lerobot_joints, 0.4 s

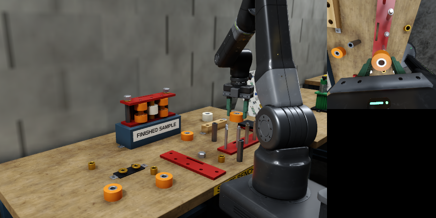R joints 17 28 101 0 51 47, 433 -178 155, 0 1 -100, -90 -44 0, 55. Torso joints 510. Base. Camera -455 660 504, 84 -47 -26, -49 -87 -1
{"j1.pos": 16.6, "j2.pos": 28.0, "j3.pos": 100.8, "j4.pos": 0.4, "j5.pos": 51.2, "j6.pos": 46.8, "grip.pos": 50, "t1.pos": 510.2, "forward.pos": 0.0, "left.pos": 0.0, "turn_left.pos": 0.0}

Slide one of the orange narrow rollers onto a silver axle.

{"j1.pos": 18.2, "j2.pos": 28.1, "j3.pos": 100.7, "j4.pos": -0.3, "j5.pos": 50.9, "j6.pos": 46.9, "grip.pos": 41, "t1.pos": 510.2, "forward.pos": 0.0, "left.pos": 0.0, "turn_left.pos": 0.0}
